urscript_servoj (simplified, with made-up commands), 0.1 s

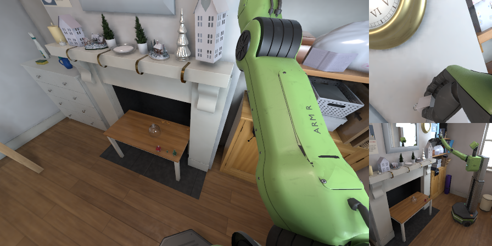R joints 109 13 30 -68 65, 785 -309 1058, 78 42 -47, 51 -86 7, 20, tips 15 27 124, 24 61 126, 7 62 125, -10 43 56. Torso joints 727. Base. Head -14 45. Camera 130 -21 1015, 69 -17 -70, -25 -97 0
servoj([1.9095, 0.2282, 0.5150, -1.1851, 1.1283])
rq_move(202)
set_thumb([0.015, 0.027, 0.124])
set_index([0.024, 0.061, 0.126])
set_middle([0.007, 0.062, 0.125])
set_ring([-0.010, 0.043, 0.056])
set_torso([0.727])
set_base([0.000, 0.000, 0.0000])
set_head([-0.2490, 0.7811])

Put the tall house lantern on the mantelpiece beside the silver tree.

servoj([1.9059, 0.2279, 0.5283, -1.1951, 1.1296])
rq_move(242)
set_thumb([0.022, 0.064, 0.109])
set_index([0.020, 0.040, 0.117])
set_middle([0.005, 0.047, 0.118])
set_ring([-0.010, 0.042, 0.056])
set_base([0.000, 0.000, -0.0003])
set_head([-0.2476, 0.7793])
